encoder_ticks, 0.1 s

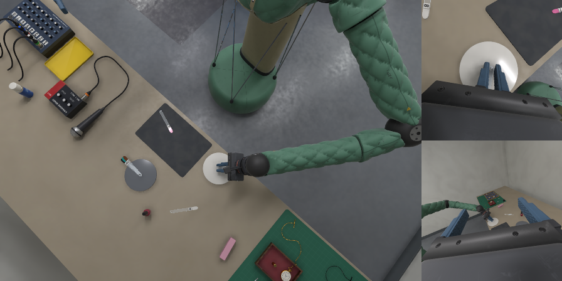R joints 44 42 -18 123 -75 54 -19, 675 -128 538, 23 97 -7, 97 -23 -3, 110. L joints 19 71 -39 113 -105 42 -15, 680 406 30, 44 -44 -78, -70 -71 0, 12. Torso joints 729. Camera 773 435 1071, -14 -13 -98, -72 69 1
2544,2529,1840,3452,1192,2657,1836,110,2259,2858,1600,3334,853,2520,1876,12,729

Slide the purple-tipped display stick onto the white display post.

2544,2529,1840,3452,1192,2657,1836,110,2258,2859,1600,3336,847,2518,1878,27,729
